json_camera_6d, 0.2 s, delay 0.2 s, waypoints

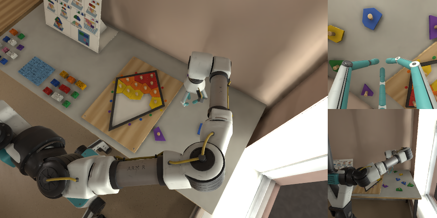R 124 -38 964, 1 40 92, -96 -26 12, 21, tips 0 -17 199, 15 9 200, -15 9 199. Base. Camera 941, -1 -40 -92
{"arm": {"position": [0.124, -0.038, 0.964], "rotation": [-0.288, 0.878, -0.382, -0.958, -0.260, 0.124], "gripper": 0.021, "thumb": [0.000, -0.017, 0.199], "index": [0.015, 0.009, 0.200], "middle": [-0.015, 0.009, 0.199]}, "base": [0.000, 0.000, 0.000]}

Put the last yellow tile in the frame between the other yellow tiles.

{"arm": {"position": [0.253, -0.008, 0.952], "rotation": [-0.280, 0.882, -0.379, -0.960, -0.251, 0.126], "gripper": 0.022, "thumb": [0.000, -0.016, 0.199], "index": [0.015, 0.009, 0.200], "middle": [-0.014, 0.009, 0.199]}, "base": [0.000, -0.001, 0.000]}
